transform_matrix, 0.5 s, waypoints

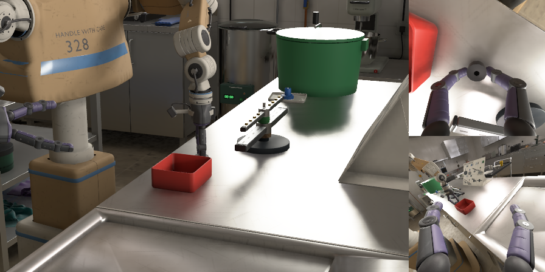R 371 -463 223, 56 82 -14, 75 -57 -34, 126, tips 0 -74 146, 0 74 147. L 407 39 18, 0 1 -100, -57 82 0, 30, tips 0 23 146, 0 -23 146. Base. Camera 1250 -1435 585, -47 83 -29, 87 49 0
right matrix: 0.358 0.749 0.557 0.371 -0.086 -0.568 0.819 -0.463 0.930 -0.341 -0.139 0.223; gripper: 0.126; thumb: 0.000 -0.074 0.146; index: 0.000 0.074 0.147
left matrix: -0.821 -0.571 0.001 0.407 -0.571 0.821 0.006 0.039 -0.004 0.004 -1.000 0.018; gripper: 0.030; thumb: 0.000 0.023 0.146; index: 0.000 -0.023 0.146
base: 0.000 0.000 0.000

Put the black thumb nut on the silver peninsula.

right matrix: 0.357 0.749 0.558 0.371 -0.085 -0.569 0.818 -0.463 0.930 -0.340 -0.139 0.223
left matrix: -0.820 -0.572 0.000 0.407 -0.572 0.820 0.006 0.039 -0.003 0.005 -1.000 0.021; gripper: 0.040; thumb: 0.000 0.029 0.146; index: 0.000 -0.029 0.146
base: 0.000 -0.001 -0.001
